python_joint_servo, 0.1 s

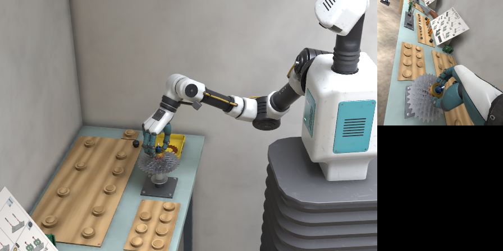R joints 14 35 111 57 -84 -25, 476 -297 151, 3 3 -100, 75 66 4, 40, tips 15 19 124, 23 74 125, 6 74 125, -10 40 66, -21 39 59. Torso joints 366. Base. Camera 495 1291 1208, -6 -85 -52, -100 7 0
arm.servo_j([0.246, 0.603, 1.930, 0.995, -1.458, -0.435])
arm.gripper.move(0.040)
arm.move_thumb(0.015, 0.019, 0.124)
arm.move_index(0.023, 0.074, 0.125)
arm.move_middle(0.006, 0.074, 0.125)
arm.move_ring(-0.010, 0.040, 0.066)
arm.move_little(-0.021, 0.039, 0.059)
torso.move(0.366)
base.move(0.000, 0.000, 0.000)

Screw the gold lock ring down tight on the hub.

arm.gripper.move(0.032)
arm.move_thumb(0.015, 0.024, 0.124)
arm.move_index(0.023, 0.069, 0.125)
arm.move_middle(0.006, 0.070, 0.125)
arm.move_ring(-0.010, 0.040, 0.067)
